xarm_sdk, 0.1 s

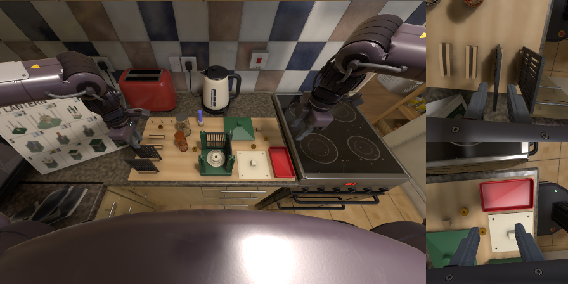R 433 -300 223, -1 0 -100, -100 -1 1, 48. L 421 291 167, 0 0 -100, -100 0 0, 26. Base. Head 0 57. Camera 125 0 629, 54 0 -84, 0 -100 0
right.set_servo_cartesian([433.5, -300.2, 223.1, 179.6, 0.1, -89.7])
right.set_gripper_position(374)
left.set_servo_cartesian([420.9, 291.0, 166.5, 180.0, -0.3, -90.0])
left.set_gripper_position(200)
base.move(0.0, 0.0, 0.0)
head.move(0.1, 57.2)

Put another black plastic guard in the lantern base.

left.set_servo_cartesian([420.0, 291.4, 154.9, 179.9, -0.3, -90.0])
base.move(-0.1, 0.0, 0.0)
head.move(0.2, 57.2)
